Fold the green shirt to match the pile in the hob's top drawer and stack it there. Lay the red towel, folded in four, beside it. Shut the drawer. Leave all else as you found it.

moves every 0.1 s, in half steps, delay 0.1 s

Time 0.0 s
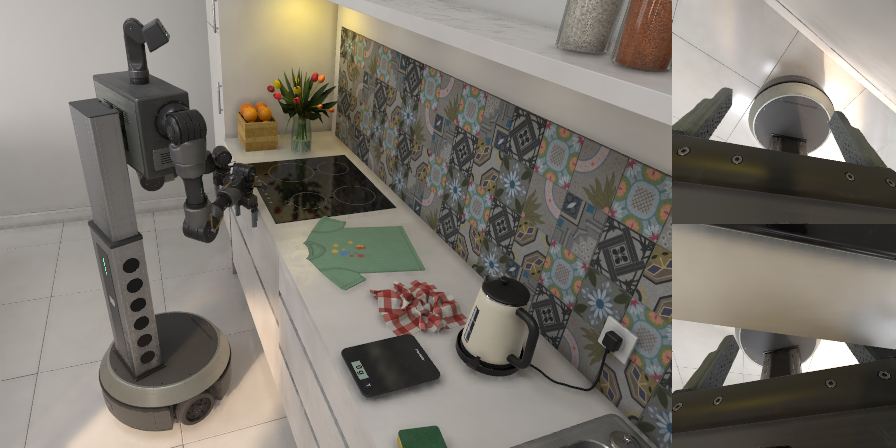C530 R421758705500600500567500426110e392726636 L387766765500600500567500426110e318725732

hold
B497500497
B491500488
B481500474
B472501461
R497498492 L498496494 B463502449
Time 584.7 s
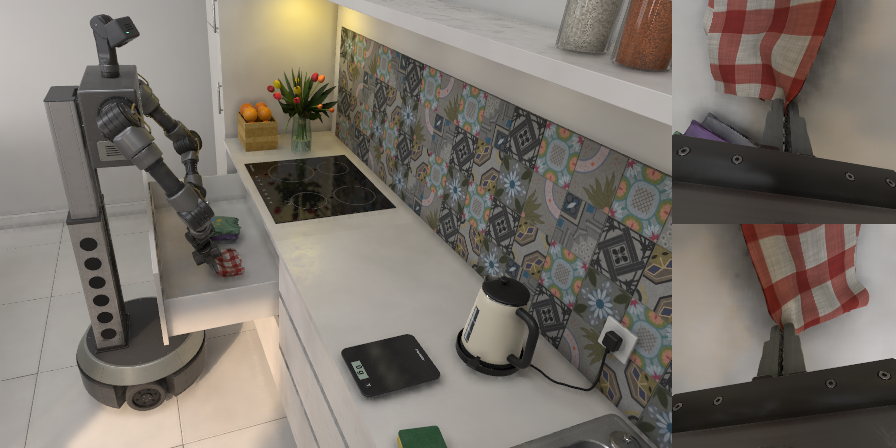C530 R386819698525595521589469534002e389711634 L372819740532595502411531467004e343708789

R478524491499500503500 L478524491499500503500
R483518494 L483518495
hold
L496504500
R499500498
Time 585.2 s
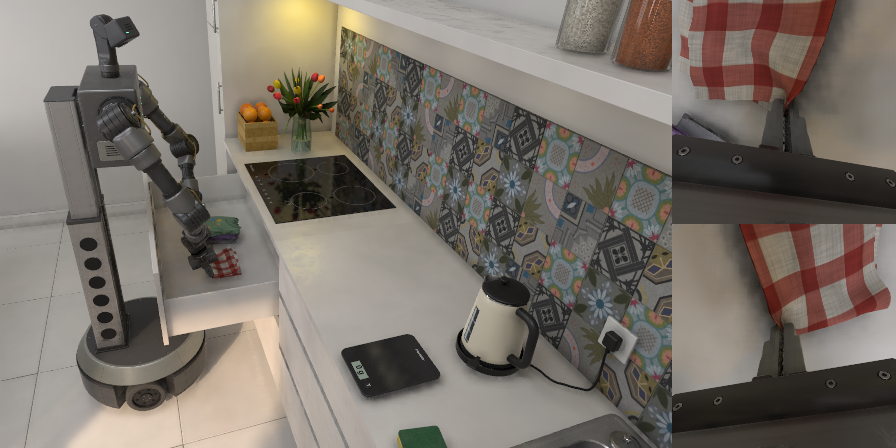C530 R382823696524595520589470534002e385714635 L367824739531595501411529466004e340711786

Re504496505
hold
hold
hold
R497500499499500503514 L497500499501500502508
R495500498498500505522 L493500498500500504520
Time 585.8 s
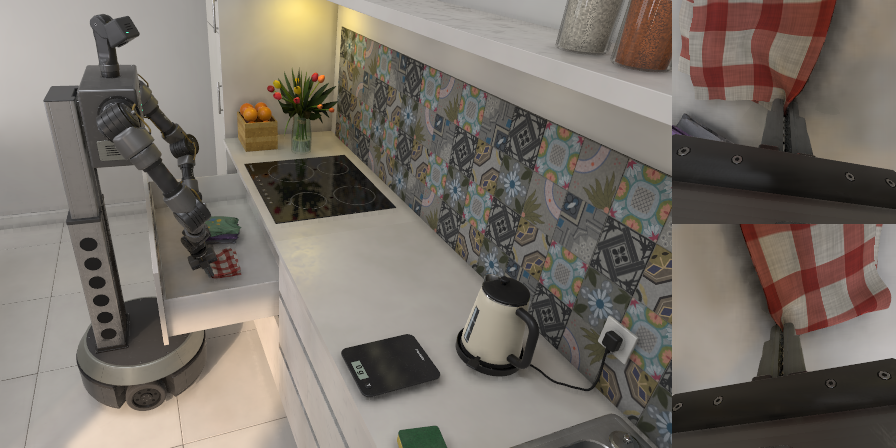C530 R382823696524595520589470534002e385714635 L367824739531595501410529466004e340711786

R490500495496500508500 L488498496498500507500
R485498495497500510532 L486496497497500510519
R483494495497500510500 L485494495495500510500
R486490497497500510508 L486492497495498510504
R489478498497500510500 L490480495495500510500
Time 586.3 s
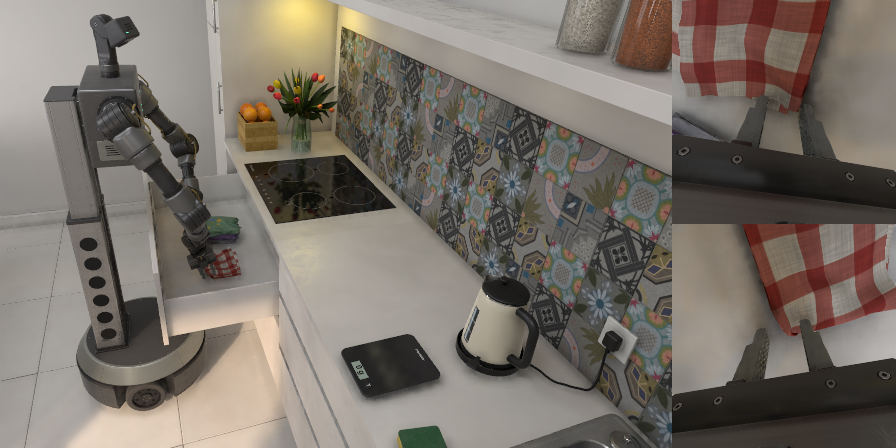C530 R380823695518597518591476535036e386713634 L365823738525597500409523466036e340711787

R493464498495500510500 L495464498497500510500
R499446498497500510500 L500444500495500508500e518474536
R503432503500500511500 L503430501493500509500e520466544
R510420503500500513500 L510420505493500509500e522462547
R515414505500500513500 L514416503493502509500e520462544
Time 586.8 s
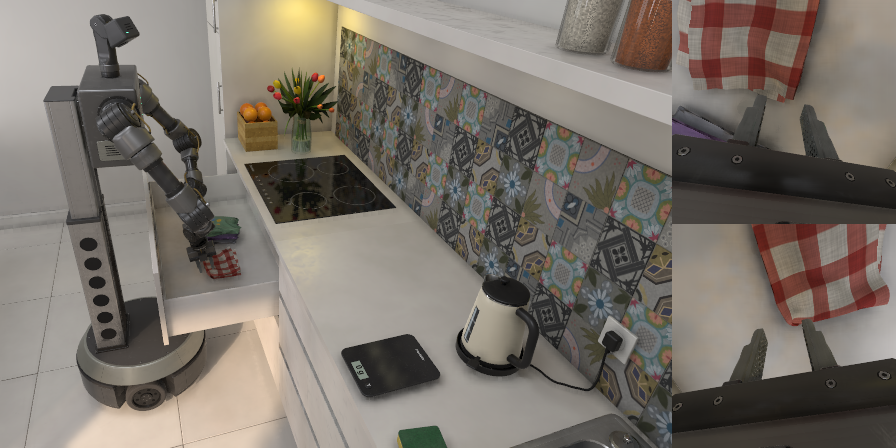C530 R378813695510598516592484535040e390710630 L363813738518598496408515465040e343706794

R519416506502500510500 L519416506492502507500e520460542
R520422508503500508500 L520422508493500505500e519460535
R517438506 L520438508
R517454506 L515454505498500501500
R510476503 L510474503
